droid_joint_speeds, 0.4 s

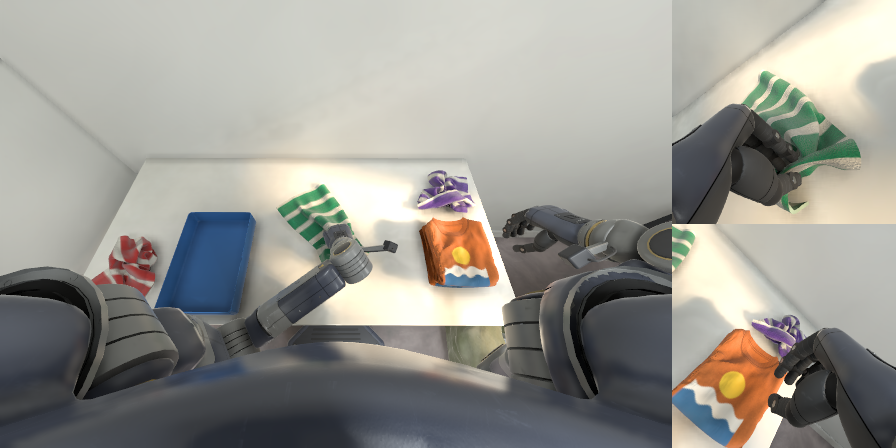R joints 102 27 -44 122 57 -110 -32, 302 -406 263, 0 0 -100, 99 17 0, 18, tips 15 30 124, 21 63 125, 4 63 125, -13 64 122, -28 66 109. L joints -44 4 -14 99 -34 -88 65, 357 -23 89, 1 0 -100, -98 -20 -1, 8, tips 15 -27 125, 22 -50 126, 2 -49 127, -13 -48 122, -28 -87 110. Torso joints 688. Base. Head 0 62. Camera 96 -2 730, 47 0 -88, 0 -100 0

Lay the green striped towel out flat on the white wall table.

[0.00, 0.00, 0.00, 0.00, 0.00, 0.00, 0.00, 0.81, 0.000, 0.000, 0.000, 0.000, 0.000, 0.000, 0.000, 0.000, 0.000, 0.000, 0.000, 0.000, 0.000, 0.000, 0.000, -0.19, -0.22, -0.20, 0.00, -0.12, -0.05, 0.42, 1.00, 0.000, 0.000, 0.000, 0.000, 0.000, 0.000, 0.000, 0.000, 0.000, 0.000, 0.000, 0.000, 0.000, 0.000, 0.000, 0.000, 0.000, 0.000, 0.000, 0.00, 0.00]
